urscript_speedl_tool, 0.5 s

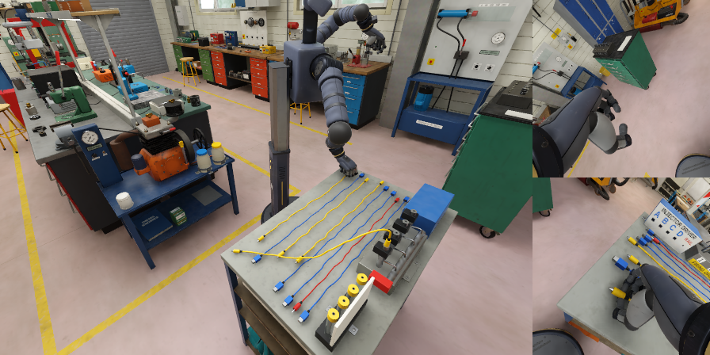R 422 812 1113, 5 99 10, 76 3 -65, 3, tips 17 33 106, 18 60 107, 6 43 74, -10 40 66, -21 39 60. L 568 261 1444, 0 100 0, -98 0 -19, 13, tips 17 -27 106, 17 -67 107, 6 -43 74, -10 -40 66, -21 -39 60. Base. Camera 807, -3 59 81, 100 4 0

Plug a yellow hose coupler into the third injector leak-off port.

speedl(in_tool([0.000, 0.000, 0.000, 0.00, 0.00, 0.00]), a=5) # right
rq_move(255) # right
set_thumb([0.008, 0.053, -0.040]) # right
set_index([0.012, -0.044, -0.038]) # right
set_middle([0.002, 0.000, -0.012]) # right
set_ring([0.000, 0.000, -0.010]) # right
set_little([0.003, 0.001, -0.008]) # right
speedl(in_tool([0.000, 0.000, 0.000, 0.00, 0.00, 0.00]), a=5) # left
rq_move(220) # left
set_thumb([0.000, 0.000, 0.000]) # left
set_index([0.000, 0.000, 0.000]) # left
set_middle([0.000, 0.000, 0.000]) # left
set_ring([0.000, 0.000, 0.000]) # left
set_little([0.000, 0.000, 0.000]) # left
set_base([0.000, 0.000, 0.000])
